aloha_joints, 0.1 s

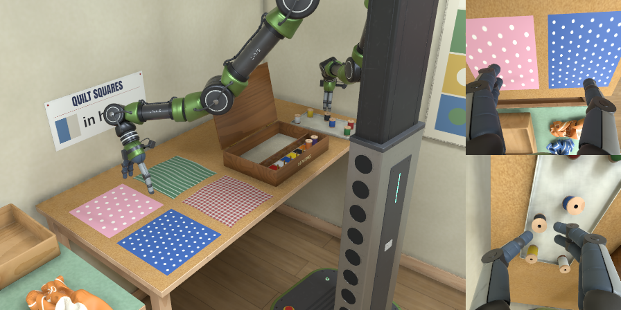R joints 33 13 68 -22 -46 -143, 502 -528 90, 0 1 -100, -52 86 1, 33, tips 0 -26 146, 12 24 147, -12 25 147. L joints 41 32 52 -27 -114 -45, 443 593 168, 0 0 -100, -100 0 0, 126, tips 0 75 145, 12 -74 147, -12 -74 147. Torso joints 839. Base. Camera -760 1213 965, 66 -58 -48, -67 -74 -4
[0.713, 0.565, 0.904, -0.477, -1.989, -0.792, 1.00, 0.000, 0.075, 0.145, 0.012, -0.074, 0.147, -0.012, -0.074, 0.147, 0.576, 0.234, 1.180, -0.390, -0.810, -2.504, 0.26, 0.000, -0.026, 0.146, 0.012, 0.024, 0.147, -0.012, 0.025, 0.147, 0.839, 0.000, 0.000, 0.000]

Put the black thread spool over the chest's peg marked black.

[0.713, 0.565, 0.905, -0.477, -1.989, -0.793, 1.00, 0.000, 0.075, 0.145, 0.012, -0.074, 0.147, -0.012, -0.074, 0.147, 0.578, 0.253, 1.147, -0.417, -0.800, -2.475, 0.26, 0.000, -0.025, 0.146, 0.012, 0.024, 0.147, -0.012, 0.025, 0.147, 0.839, 0.000, 0.000, 0.000]
